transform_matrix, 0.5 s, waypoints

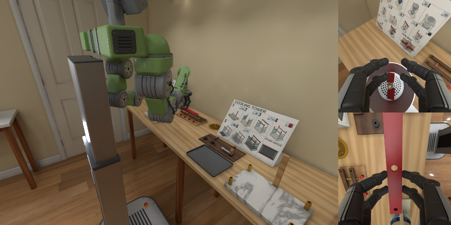R 501 151 217, 1 -2 -100, -100 0 -1, 25, tips 19 -20 146, 18 21 146, -18 21 146, -18 -19 147. L 508 534 264, 47 45 -76, 70 -72 0, 24, tips 18 20 147, 18 -20 146, -18 -20 146, -18 20 147. Base. Camera -195 -711 668, 51 76 -41, 83 -55 1
right matrix: 0.001 -1.000 0.005 0.501 -1.000 -0.001 -0.022 0.151 0.022 -0.005 -1.000 0.217; gripper: 0.025; thumb: 0.019 -0.020 0.146; index: 0.018 0.021 0.146; middle: -0.018 0.021 0.146; ring: -0.018 -0.019 0.147
left matrix: 0.542 0.695 0.472 0.508 0.526 -0.719 0.454 0.534 0.655 0.002 -0.756 0.264; gripper: 0.024; thumb: 0.018 0.020 0.147; index: 0.018 -0.020 0.146; middle: -0.018 -0.020 0.146; ring: -0.018 0.020 0.147
base: 0.000 0.000 0.000

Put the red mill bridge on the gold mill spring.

right matrix: -0.008 -1.000 0.003 0.474 -1.000 0.008 -0.024 0.199 0.024 -0.004 -1.000 0.245; gripper: 0.010; thumb: 0.019 -0.008 0.142; index: 0.018 0.002 0.139; middle: -0.018 0.000 0.139; ring: -0.018 0.001 0.138
left matrix: 0.543 0.695 0.472 0.508 0.526 -0.719 0.454 0.534 0.655 0.002 -0.756 0.264; gripper: 0.025; thumb: 0.018 0.020 0.146; ring: -0.018 0.020 0.146
